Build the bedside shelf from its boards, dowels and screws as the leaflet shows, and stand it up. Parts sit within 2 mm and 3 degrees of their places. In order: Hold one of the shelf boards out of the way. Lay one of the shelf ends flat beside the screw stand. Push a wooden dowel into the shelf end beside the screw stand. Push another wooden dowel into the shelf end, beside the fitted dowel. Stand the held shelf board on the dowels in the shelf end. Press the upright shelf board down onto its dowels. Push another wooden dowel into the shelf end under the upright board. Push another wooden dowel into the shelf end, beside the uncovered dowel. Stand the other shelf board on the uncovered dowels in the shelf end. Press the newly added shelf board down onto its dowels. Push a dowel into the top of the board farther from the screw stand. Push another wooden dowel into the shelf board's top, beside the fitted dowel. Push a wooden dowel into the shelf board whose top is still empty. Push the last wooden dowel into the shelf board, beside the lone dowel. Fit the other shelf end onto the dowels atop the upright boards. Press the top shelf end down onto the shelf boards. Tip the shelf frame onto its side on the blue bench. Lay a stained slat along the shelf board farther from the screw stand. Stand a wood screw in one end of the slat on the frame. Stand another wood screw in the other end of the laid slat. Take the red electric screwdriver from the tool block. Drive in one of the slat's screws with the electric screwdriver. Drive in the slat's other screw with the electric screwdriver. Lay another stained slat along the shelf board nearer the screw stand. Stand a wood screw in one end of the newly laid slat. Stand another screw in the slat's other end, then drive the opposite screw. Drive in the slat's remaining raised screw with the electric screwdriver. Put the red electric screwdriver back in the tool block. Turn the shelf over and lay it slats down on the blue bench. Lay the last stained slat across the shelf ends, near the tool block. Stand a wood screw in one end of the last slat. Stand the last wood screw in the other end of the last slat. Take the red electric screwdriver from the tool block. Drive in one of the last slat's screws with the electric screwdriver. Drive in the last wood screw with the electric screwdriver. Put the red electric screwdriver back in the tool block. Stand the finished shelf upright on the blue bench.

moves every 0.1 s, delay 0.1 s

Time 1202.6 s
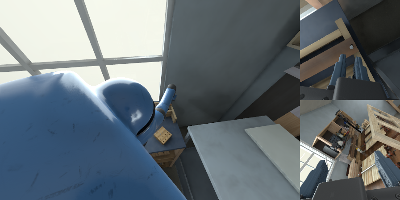C546 R623524077540501408433569472094e598603131 L553693425512597521585501447018e513631342 E562546

L488511451497506502500
L487513450497506503500
L485515450496505503500
L483515451496505503500
L481515452496505503500
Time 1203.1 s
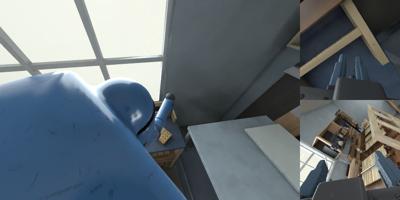C546 R623524077540501408433569472094e598603132 L545699398509599515579502438018e505648321 E562546

L480514452496504503500
L479513452496504503500
L479512453496504503500
L479511455495504503500
L479510458495503503500
